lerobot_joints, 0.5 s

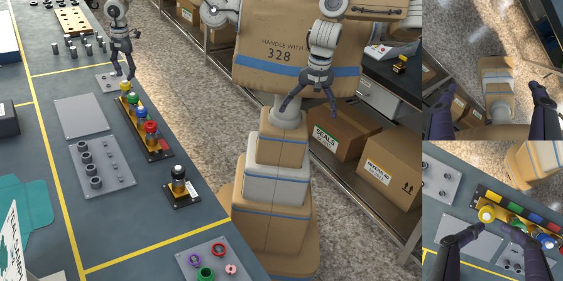R joints 32 139 -62 123 -51 24 35, 99 -585 139, 1 1 -100, 51 86 1, 28, tips 0 -22 146, 0 22 146. L joints 121 -2 -89 105 -81 29 -71, 282 32 192, 0 0 -100, 0 -100 0, 126, tips 0 75 146, 0 -74 147. Torso joints 501. Base. Camera 1257 -131 828, -77 -9 -63, -15 99 4
{"right_j1.pos": 31.6, "right_j2.pos": 139.3, "right_j3.pos": -61.7, "right_j4.pos": 123.2, "right_j5.pos": -50.6, "right_j6.pos": 24.2, "right_j7.pos": 35.0, "right_grip.pos": 22, "right_thumb_x.pos": 0.0, "right_thumb_y.pos": -22.4, "right_thumb_z.pos": 146.1, "right_index_x.pos": 0.0, "right_index_y.pos": 22.0, "right_index_z.pos": 146.5, "left_j1.pos": 121.1, "left_j2.pos": -1.8, "left_j3.pos": -89.3, "left_j4.pos": 105.2, "left_j5.pos": -81.0, "left_j6.pos": 28.8, "left_j7.pos": -70.6, "left_grip.pos": 100, "left_thumb_x.pos": 0.0, "left_thumb_y.pos": 74.6, "left_thumb_z.pos": 146.0, "left_index_x.pos": 0.0, "left_index_y.pos": -74.1, "left_index_z.pos": 146.5, "t1.pos": 501.2, "forward.pos": 0.0, "left.pos": 0.0, "turn_left.pos": 0.0}

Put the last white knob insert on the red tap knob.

{"right_j1.pos": 39.5, "right_j2.pos": 142.0, "right_j3.pos": -86.5, "right_j4.pos": 103.1, "right_j5.pos": -48.3, "right_j6.pos": 30.0, "right_j7.pos": 10.9, "right_grip.pos": 22, "right_thumb_x.pos": 0.0, "right_thumb_y.pos": -22.2, "right_thumb_z.pos": 146.1, "right_index_x.pos": 0.0, "right_index_y.pos": 21.6, "right_index_z.pos": 146.4, "left_j1.pos": 121.1, "left_j2.pos": -1.8, "left_j3.pos": -89.4, "left_j4.pos": 105.1, "left_j5.pos": -81.0, "left_j6.pos": 28.7, "left_j7.pos": -70.7, "left_grip.pos": 100, "left_thumb_x.pos": 0.0, "left_thumb_y.pos": 74.6, "left_thumb_z.pos": 146.0, "left_index_x.pos": 0.0, "left_index_y.pos": -74.1, "left_index_z.pos": 146.5, "t1.pos": 501.6, "forward.pos": -0.1, "left.pos": -0.1, "turn_left.pos": 0.0}
